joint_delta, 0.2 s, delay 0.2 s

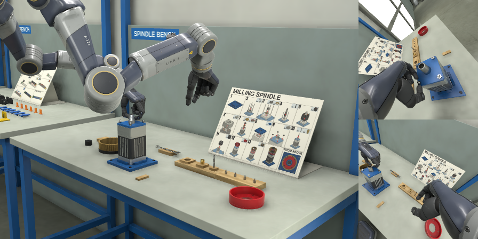R joints 77 40 -55 88 68 -84 -21, 465 -350 1152, -8 33 -94, 96 26 1, 12, tips 15 28 125, 15 66 125, 6 44 74, -10 40 66, -21 39 60. L joints 21 44 -63 57 70 -59 -58, 543 34 1013, 1 0 -100, -26 97 0, 8, tips 18 -30 106, 18 -64 108, 6 -43 74, -10 -40 66, -21 -39 59. Torso joints 843. Base. Camera -478 -1222 1382, 70 68 -22, 70 -71 1

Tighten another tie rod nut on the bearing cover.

R500500500500500500500554t500461499i500538499m500500500r500500500l501500500 L500500500500500500500501t500500500i499500500m500500500r500500499l500500500 B500500500
